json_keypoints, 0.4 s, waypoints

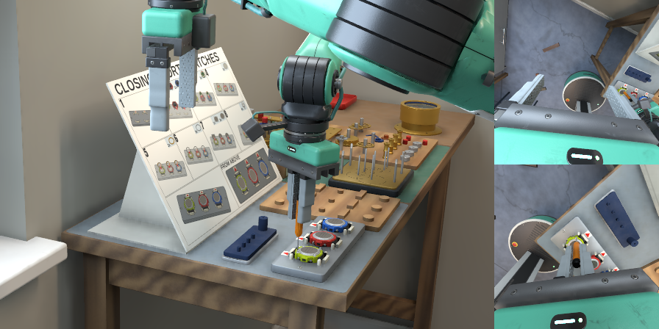R 498 -42 93, 0 -1 -100, 75 -66 0, 11. L 629 217 308, 0 0 -100, 0 -100 0, 110. Base. Camera 373 1141 545, 17 -94 -30, -98 -19 4
{"right": {"points": [498.1, -41.6, 213.2, 486.3, -31.9, 93.2, 510.0, -52.5, 93.3]}, "left": {"points": [629.1, 217.3, 428.4, 628.9, 152.3, 308.4, 628.9, 282.3, 308.4]}, "base": [0.0, 0.0, 0.000]}

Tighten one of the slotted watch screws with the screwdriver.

{"right": {"points": [495.4, -39.9, 213.2, 488.4, -33.9, 93.2, 503.3, -47.2, 93.3]}, "left": {"points": [629.5, 217.2, 428.6, 629.4, 152.2, 308.6, 629.4, 282.2, 308.6]}, "base": [0.7, 0.4, 0.000]}
